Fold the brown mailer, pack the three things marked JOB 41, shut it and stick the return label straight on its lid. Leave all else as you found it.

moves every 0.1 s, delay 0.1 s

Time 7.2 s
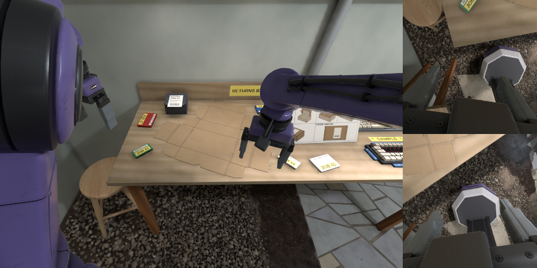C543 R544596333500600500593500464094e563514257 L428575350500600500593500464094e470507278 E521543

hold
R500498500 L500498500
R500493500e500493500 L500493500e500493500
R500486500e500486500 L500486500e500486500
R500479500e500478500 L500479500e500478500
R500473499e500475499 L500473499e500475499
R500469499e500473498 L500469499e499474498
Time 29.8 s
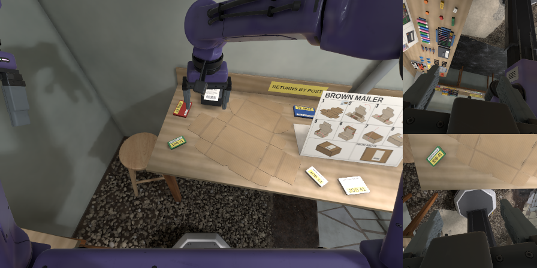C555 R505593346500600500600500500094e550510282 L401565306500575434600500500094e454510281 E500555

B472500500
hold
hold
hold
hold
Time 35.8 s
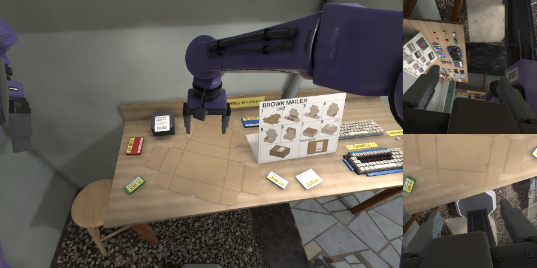C546 R505596342500600500600500500094e550513278 L401568303500574433600500500094e454512276 E500546

E500354
E500351
E500362
E500385
E500419
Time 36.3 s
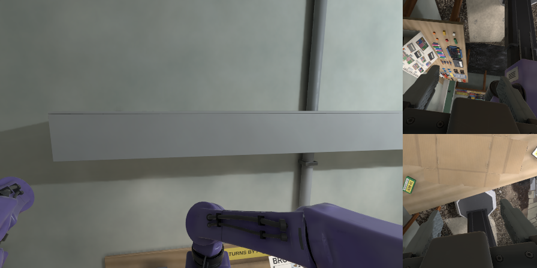C504 R505611337500600500600500499094e550528272 L401583298500574433600500500094e454527271 E500504

hold
hold
hold
hold
hold
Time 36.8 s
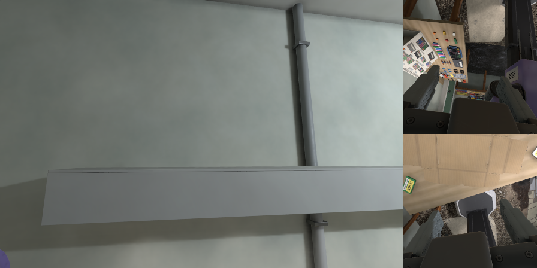C492 R505616337500600500600500499094e550533272 L401588298500574433600500500094e454532271 E500491

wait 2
E500506
E500526
E500556
E500591
E500621
E500642
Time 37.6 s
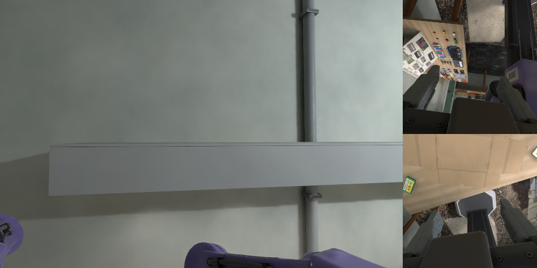C505 R505611337500600500600500499094e550528272 L401583298500574433600500500094e454527271 E500505

E500650
E500644
E500625
E500595
E500558
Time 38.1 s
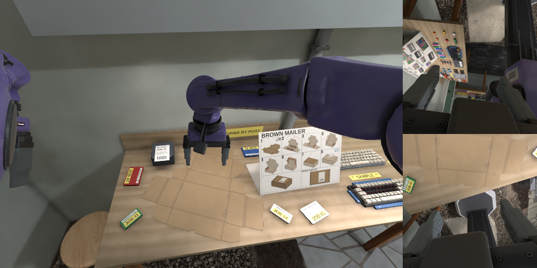C544 R505596342500600500600500500094e550513277 L401568303500574433600500500094e454513276 E500543

hold
hold
hold
hold
hold
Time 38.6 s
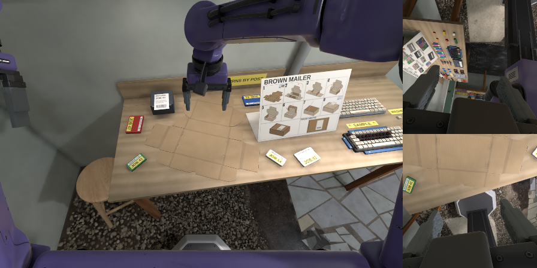C555 R505593345500600500600500500094e550510280 L401565306500574433600500500094e454510279 E500555

hold
B499500499
B493500491
B480500476
L501499498 B465501457
R503497494 L503497495 B453502442
R504496493 B445503432
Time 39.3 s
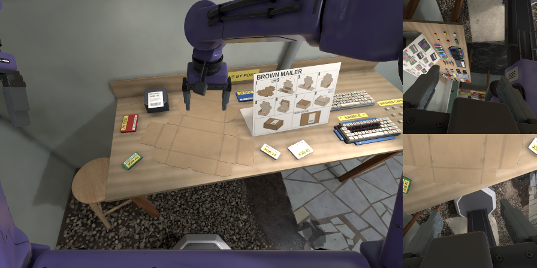C556 R505594345500600499600500500094e551510278 L401566305500574433600500500094e455509277 E500555

L503498496 B442504429
R500500499 B442504430
B447503437
B456502449
B469501462
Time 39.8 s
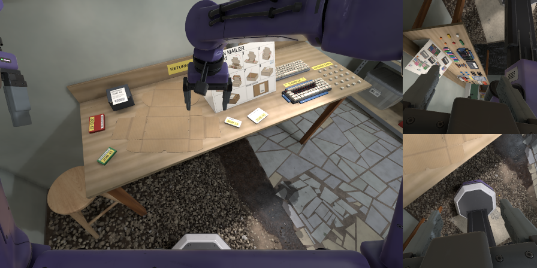C555 R505593345500600500600500500094e550510281 L401565306500574433600500500094e454510280 E500555

L499501502 B483501479
R498502505 B495500497
L497502504 B501500514
B501500528
R497500500 B500500541
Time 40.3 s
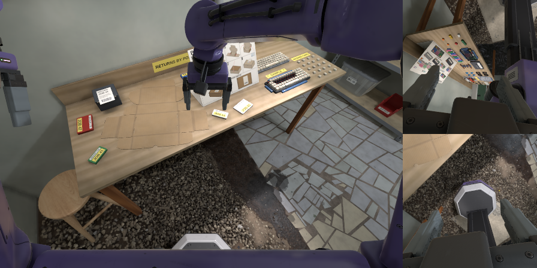C555 R505593345500600500600500500094e550510280 L401565306500574433600500500094e454510279 E500555

L498499495 B500500552
R498498496 B500500562
B500500570
B500501576
L499500501 B500501579
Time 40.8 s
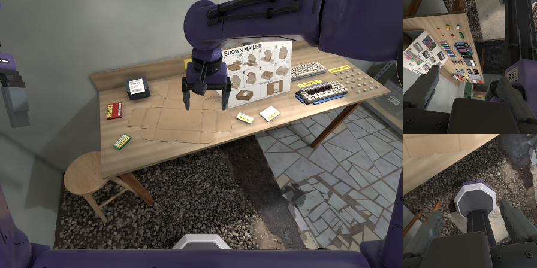C555 R505593345500600500600500500094e550510281 L401565306500574433600500500094e454510279 E500555

L499500499 B500501580
R499499498 B500501579
B500501576
B500501569
B500501561
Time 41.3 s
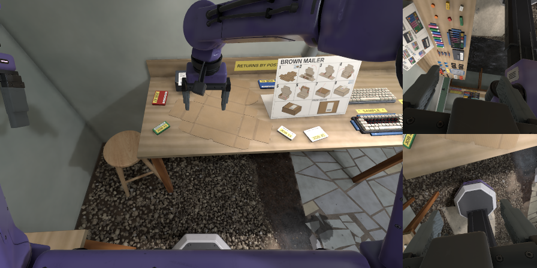C555 R504593345500600500600500500094e550510281 L401565305500574433600500500094e454509279 E500555

R502500500 B500501550
B499501539
L502499500 B499501526
R502500500 B500501513
R503500500 L502499501 B507501496
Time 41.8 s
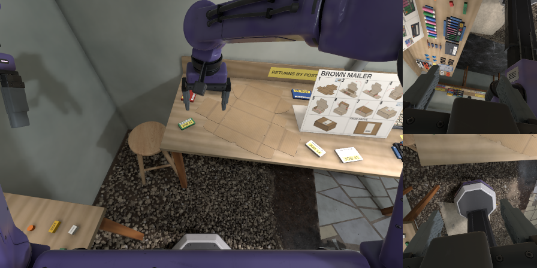C555 R505593345500600500600500500094e550510280 L401565305500574433600500500094e454509279 E500555

L502500502 B520500476
B537499456
L503502508 B549498440
R504504508 B555497435
B553497435
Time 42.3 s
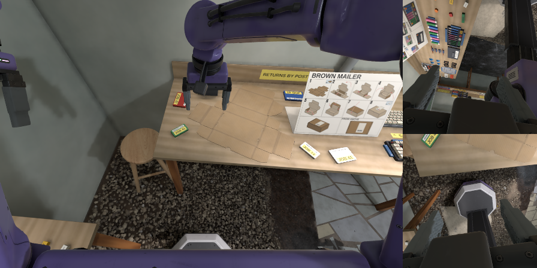C555 R505593346500600501600500500094e551510282 L402565306500575434600500500094e455510280 E500555

B545497445
R500497494 B531498461
B514499480
B503499494
R497497495 L496499493 B500499501
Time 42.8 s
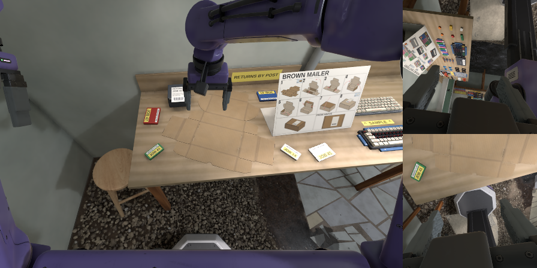C555 R505594345500600499600500500094e550510279 L401565306500574433600500500094e453510277 E500555

B502499501
B504499498
R501502504 B505499496
B507499493
L501499498 B509499491
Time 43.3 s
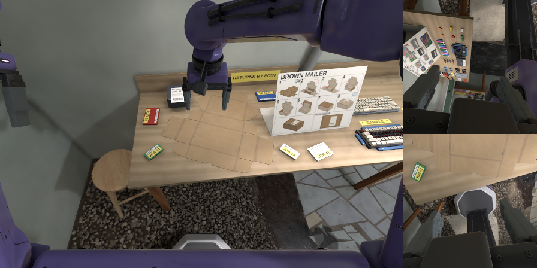C555 R505593345500600500600500500094e550510280 L401565306500574433600500500094e454510278 E500555

B510499490
B509499490
B509499490
B509499490
B509499490
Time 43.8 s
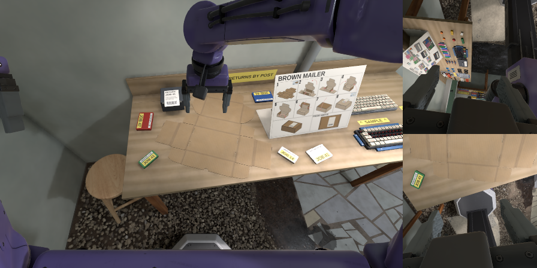C556 R505594339500600499600500500094e551508268 L401565300500574432600500500094e456508267 E500555

B509499489
L500502495 B510499489
B511499489
B511499489
R501500498 L501501497 B511499488
